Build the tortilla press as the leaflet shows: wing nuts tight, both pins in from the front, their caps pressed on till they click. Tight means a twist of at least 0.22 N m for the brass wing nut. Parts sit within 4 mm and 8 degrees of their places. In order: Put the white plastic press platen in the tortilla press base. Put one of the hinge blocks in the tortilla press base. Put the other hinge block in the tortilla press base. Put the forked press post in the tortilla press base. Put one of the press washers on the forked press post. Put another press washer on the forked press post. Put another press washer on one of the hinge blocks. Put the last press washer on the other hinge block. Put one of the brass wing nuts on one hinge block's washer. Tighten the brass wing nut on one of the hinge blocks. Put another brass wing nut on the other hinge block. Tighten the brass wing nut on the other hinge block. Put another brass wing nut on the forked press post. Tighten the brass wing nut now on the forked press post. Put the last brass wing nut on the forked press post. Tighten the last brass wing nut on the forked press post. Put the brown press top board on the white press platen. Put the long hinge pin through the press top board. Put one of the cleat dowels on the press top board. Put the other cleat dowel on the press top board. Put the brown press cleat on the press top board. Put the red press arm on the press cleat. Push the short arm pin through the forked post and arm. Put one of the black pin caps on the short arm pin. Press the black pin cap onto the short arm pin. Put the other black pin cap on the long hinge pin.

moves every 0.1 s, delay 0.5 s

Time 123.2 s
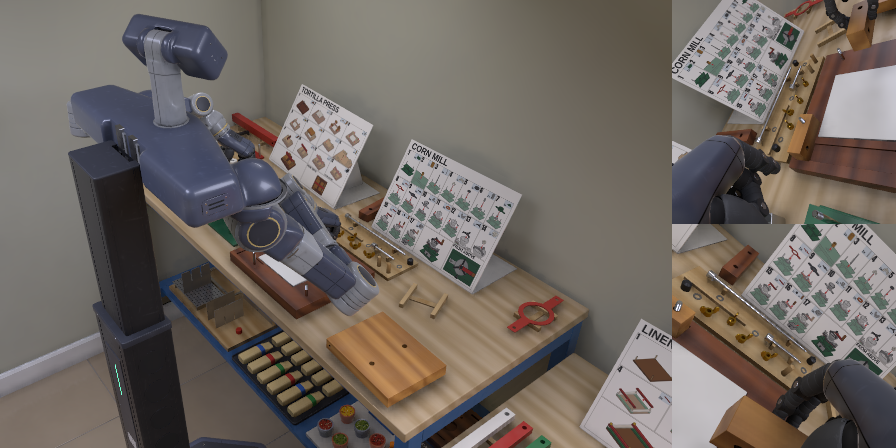C533 R492754621500600499578500563026t514526624i523566625m507566625r490543556l478542551e510728541 L433740687500600500401500512071t515513623i515397625m506456574r490460566l478461560e341681656

B484530500
B479540500
B475547499
B473552499
R501499499 B472554500
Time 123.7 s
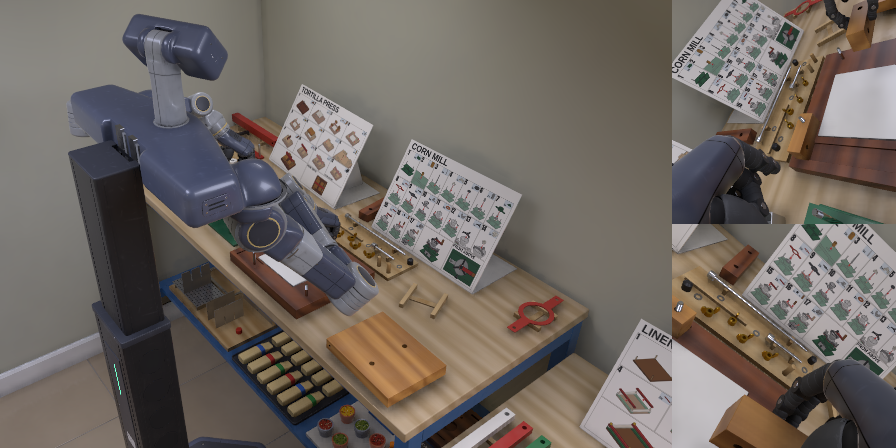C533 R490754622499600500578501562026t514526624i523566625m507566625r490543556l478542551e506728543 L432739688500600500401500512071t515513623i515397625m506456574r490460566l478461560e337681658

B473552500
B475547499
B479540499
B484531500
B490520500
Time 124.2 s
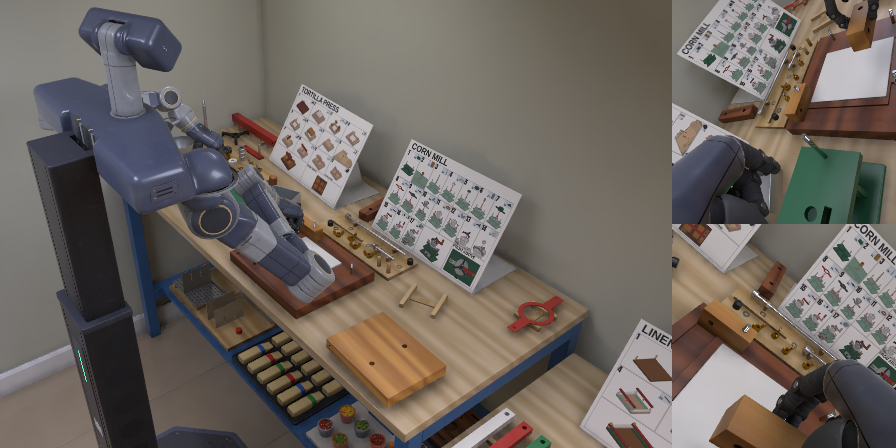C533 R462754634500600499578500562026t514526624i523566625m507566625r490543556l478542551e480728554 L403740701500600500401500512071t515513623i515397625m506456574r490460566l478461560e311681670

B496508500
Rt506539483
hold
hold
hold
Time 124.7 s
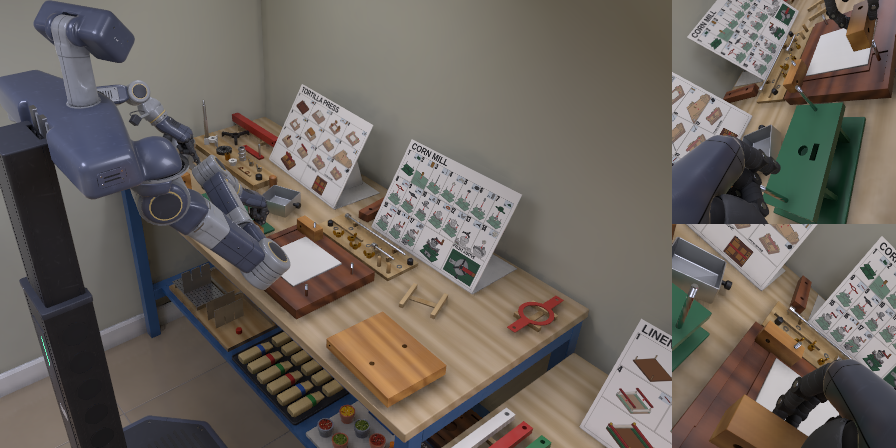C533 R441754644501600499579500562026t514526624i523566625m507566625r490543556l478542551e460728563 L383740710501600500401501512071t515513623i515397625m506456574r490460566l478461560e291681679

hold
hold
hold
hold
hold
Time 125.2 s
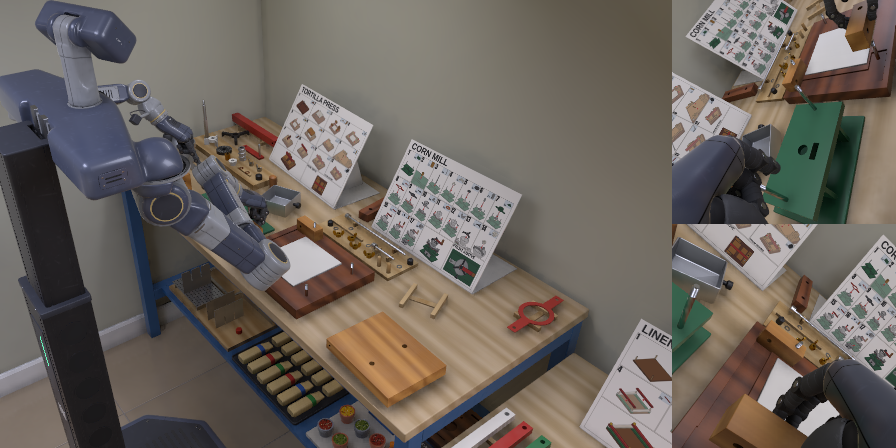C533 R442754643500600499579500562026t515526624i523566625m507566625r490543556l478542551e460728563 L384740710500600500401500512071t515513623i515397625m506456574r490460566l478461560e291681679

R499506499
R497512500
R498513500501500500500
R500511499
R500507498
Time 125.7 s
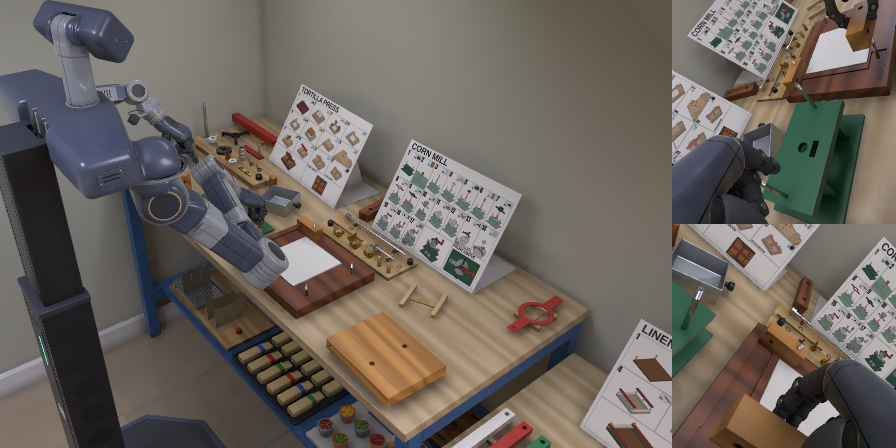C533 R442754643500600499579500562026t515526624i523566625m507566625r490543556l478542551e460728563 L384740710500600500401500512071t515513623i515397625m506456574r490460566l478461560e291681679

hold
hold
hold
hold
R499501500
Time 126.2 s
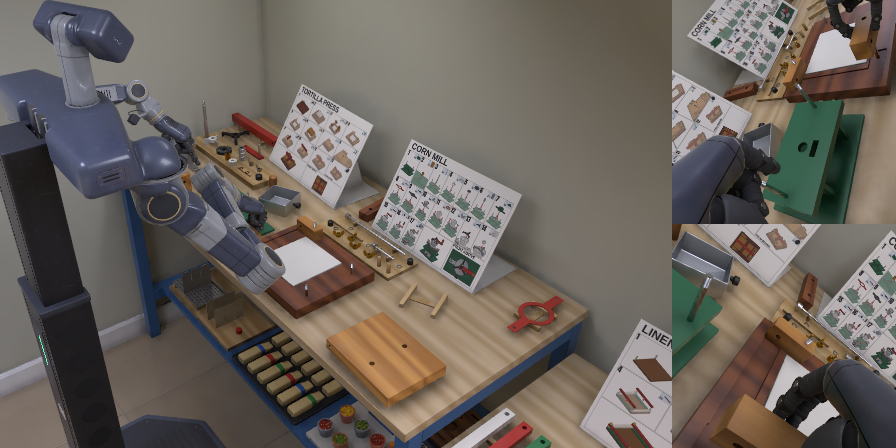C533 R441760644500600500579500562026t515526624i523566625m507566625r490543556l478542551e458731561 L384740710500600500401500512071t515513623i515397625m506456574r490460566l478461560e291681679

R499503500
R500503500
R501502499
R501502498
R501503498
R500503498
R499504499
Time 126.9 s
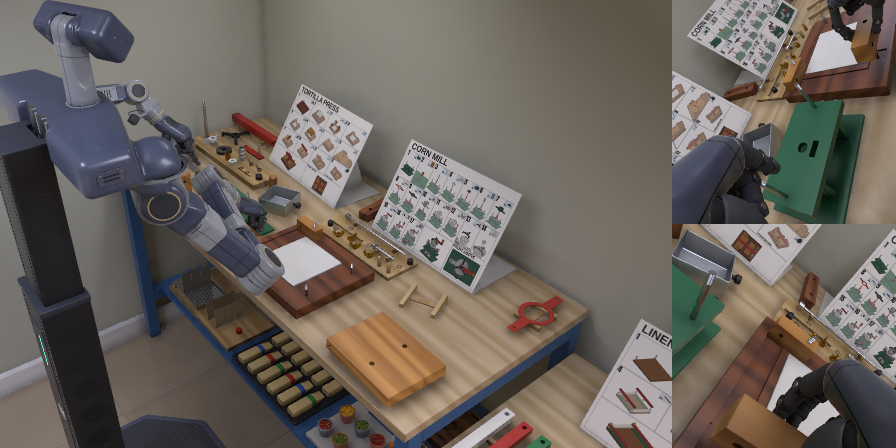C533 R441761644500600500579500562026t515526624i523566625m507566625r490543556l478542551e457731561 L384740710500600500401500512071t515513623i515397625m506456574r490460566l478461560e291681679

R499505499
R499504499
R500504498
R500504498
R500505499
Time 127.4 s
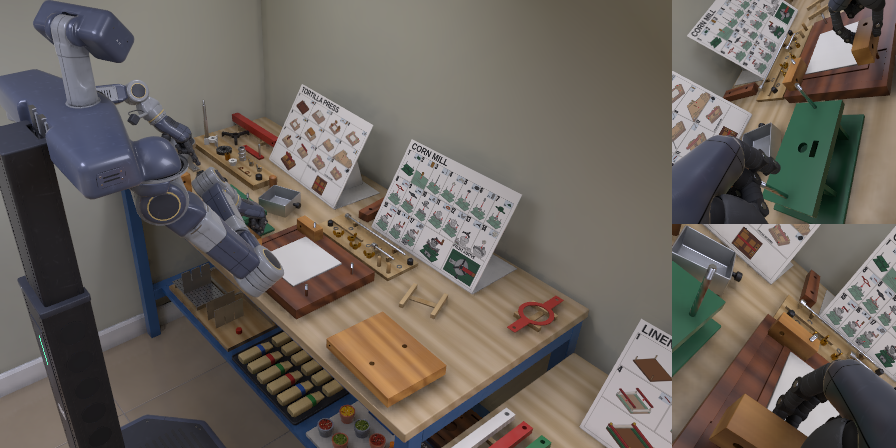C533 R442763644500600500579500562026t515526624i523566625m507566625r490543556l478542551e457731560 L384740710500600500401500512071t515513623i515397625m506456574r490460566l478461560e291681679

R500505499e501499500
R500504499e502499500
R500504499e500500499
R500504499e499501499
R499504498e499501499
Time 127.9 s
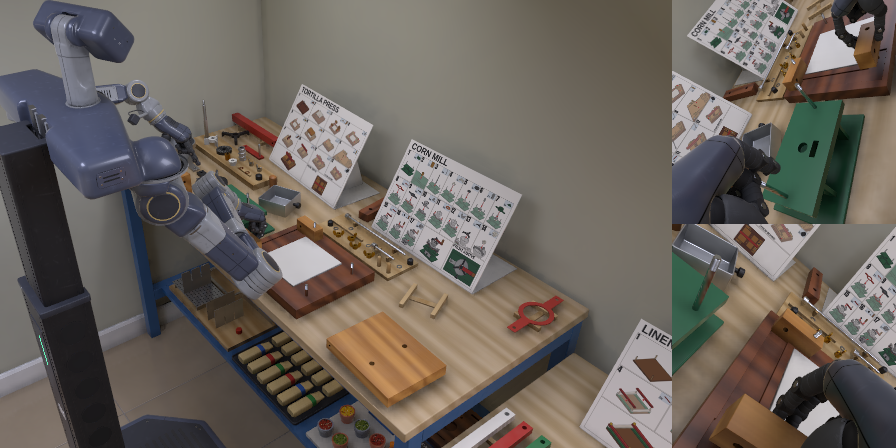C533 R442766644500600500579500562026t515526624i523566626m507566625r490543556l478542551e456732559 L384740710500600500401500512071t515513623i515397625m506456574r490460566l478461560e291681679

R499505498
R500505499
R500505499
R499505499
R499504499t506539483i498479493m498479491
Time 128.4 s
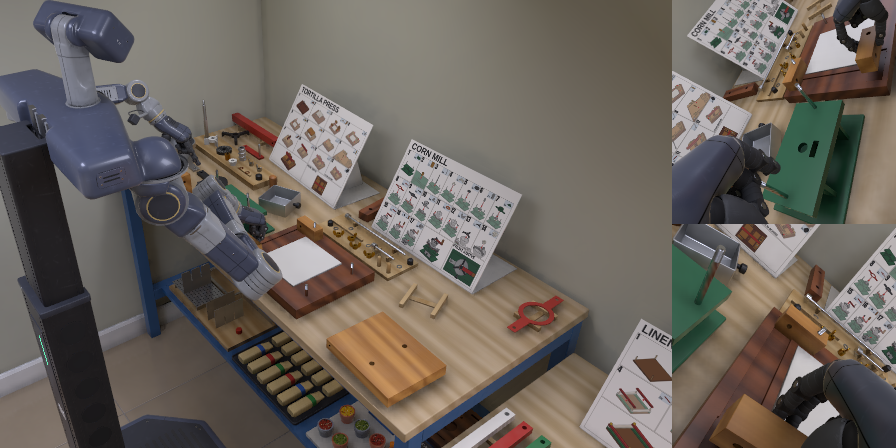C533 R442769644500600500579500562026t515526624i523566626m507566625r490543556l478542551e456733558 L384740710500600500401500512071t515513623i515397625m506456574r490460566l478461560e291681679

R500504499
R500504499
R499504499
R499503499
hold
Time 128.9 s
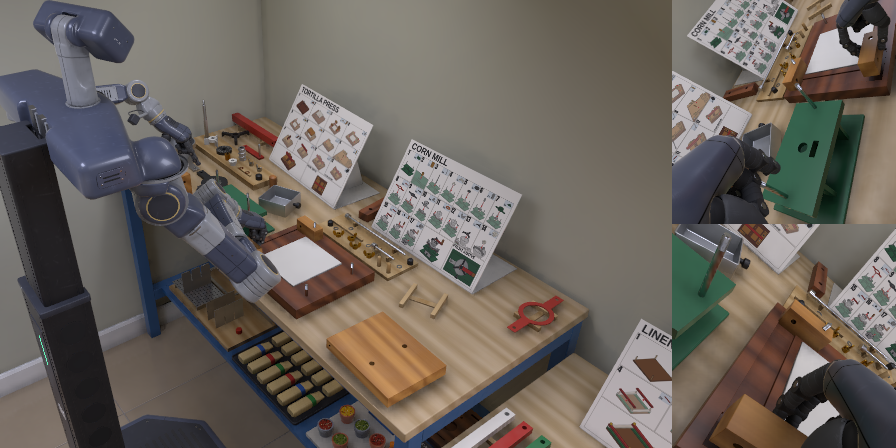C533 R442772644500600500579500562026t515526624i524566626m507566625r490543556l478542551e455733557 L384740710500600500401500512071t515513623i515397625m506456574r490460566l478461560e291681679

hold
hold
R499500499501500499500
R499502498502499499500
R499502498502498500500
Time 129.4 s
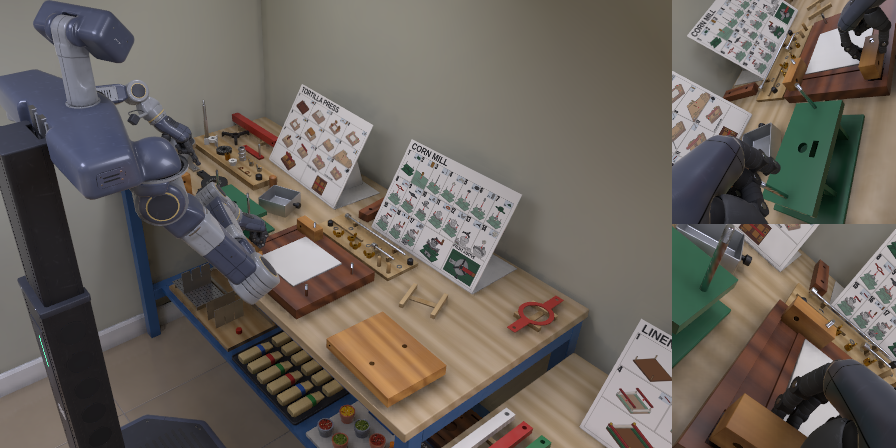C533 R442773644500600500579500562026t516525624i525566626m506566626r490543556l478542551e455734557 L384740710500600500401500512071t515513623i515397625m506456574r490460566l478461560e291681679

R500502498
R500502499500501500500
R500501499500502500500
R500501499
R500502499500499500500
R500502499
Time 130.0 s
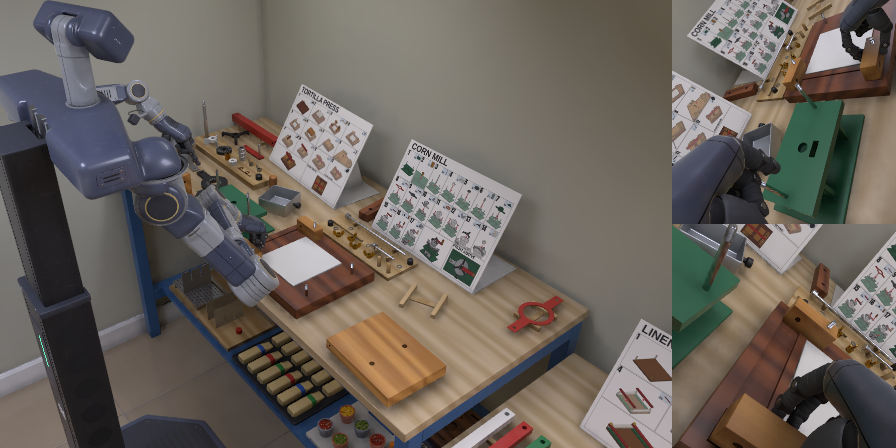C533 R442774644501600502577498563026t516525624i525566626m506566626r490543556l478542551e454734555 L384740710500600500401500512071t515513623i515397625m506456574r490460566l478461560e291681679

R500501499
hold
hold
Rt502521494i498489497m499490496
Rt500499500i500499500m500499500
